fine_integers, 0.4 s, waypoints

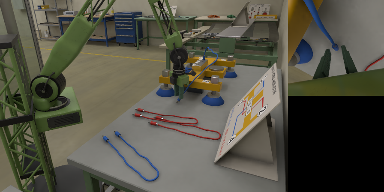R 694 -206 34, 6 5 -100, 7 -100 -5, 31. Base. Camera 107 -1152 533, 34 85 -40, 92 -39 -4
69356,-20610,3405,-30902,-1065,-1003,3127,0,0,0

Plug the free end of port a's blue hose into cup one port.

69650,-20583,1869,-30956,-992,-1157,26,10,-2,0
